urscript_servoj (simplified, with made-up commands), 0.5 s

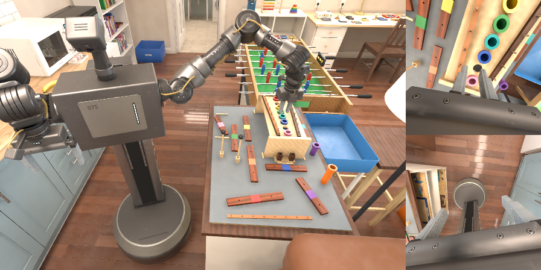R joints 140 25 -94 126 -75 46 -165, 358 -146 381, 0 0 -100, 0 -100 0, 110. L joints 28 129 -64 92 -61 32 61, 118 762 230, -3 0 -100, 15 99 -1, 24. Torso joints 747. Base. Camera 865 145 866, -72 19 -67, 26 96 0
right: servoj([2.4350, 0.4441, -1.6329, 2.1982, -1.3174, 0.8073, -2.8741])
right: rq_move(0)
left: servoj([0.4863, 2.2455, -1.1221, 1.5986, -1.0638, 0.5611, 1.0685])
left: rq_move(200)
set_torso([0.747])
set_base([0.000, 0.000, 0.0000])

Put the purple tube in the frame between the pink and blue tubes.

right: servoj([2.4401, 0.4475, -1.6240, 2.2107, -1.3133, 0.8119, -2.8591])
left: servoj([0.4951, 2.2526, -1.1298, 1.6039, -1.0619, 0.5620, 1.0661])
set_base([0.103, 0.003, 0.0631])
